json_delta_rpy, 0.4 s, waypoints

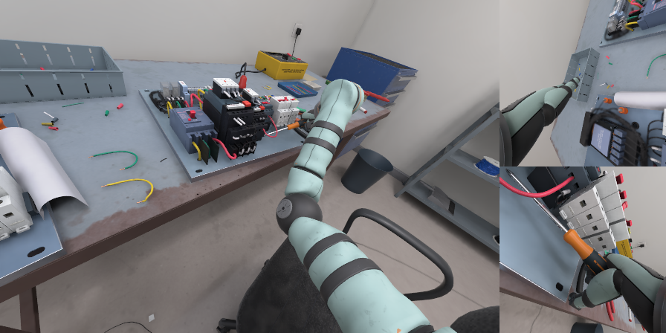R 717 -510 31, -5 -36 -93, 99 -12 0, 0, tips 13 24 104, 15 36 56, 5 35 55. L 675 208 233, -4 27 -96, -99 15 9, 25, tips 47 -87 63, 22 -121 81, 3 -129 86. Base. Head -28 15. Camera 347 -44 315, 60 -45 -65, -41 -88 24

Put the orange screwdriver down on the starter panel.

{"right": {"position": {"x": -0.6, "y": -0.4, "z": -0.2}, "rotation": {"roll": -0.2, "pitch": -0.1, "yaw": 0.2}, "thumb": {"thumb_x": -0.1, "thumb_y": 0.3, "thumb_z": 0.2}, "index": {"index_x": 7.6, "index_y": -0.2, "index_z": -9.5}, "middle": {"middle_x": 0.8, "middle_y": 3.2, "middle_z": -5.9}}, "left": {"position": {"x": 0.3, "y": 0.5, "z": 0.1}, "rotation": {"roll": -0.1, "pitch": 0.0, "yaw": -0.1}, "thumb": {"thumb_x": 0.5, "thumb_y": -0.1, "thumb_z": -0.1}, "index": {"index_x": -0.1, "index_y": 0.1, "index_z": -0.4}, "middle": {"middle_x": 0.0, "middle_y": -0.1, "middle_z": -0.1}}, "base": {"forward": 0.0, "left": 0.1, "turn_left": 0.0}, "head": {"pan": 0.0, "tilt": 0.2}}
